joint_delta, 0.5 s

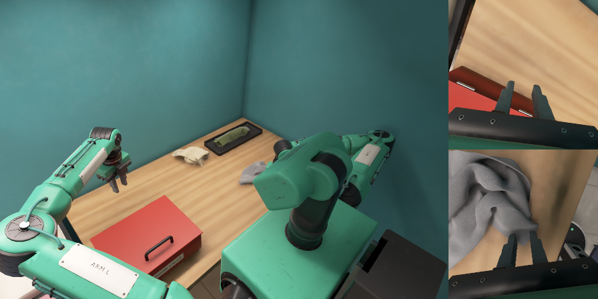R joints 95 88 -102 140 84 -86 121, 348 -373 14, 1 -1 -100, -93 -36 -1, 22. L joints 111 31 -106 83 108 -87 70, 663 166 153, 1 -1 -100, 35 -94 1, 31. Torso joints 543. Base. Camera -63 374 841, 56 -56 -61, -69 -72 3

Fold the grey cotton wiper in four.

R498500499499500502494490 L500500500500500500500500
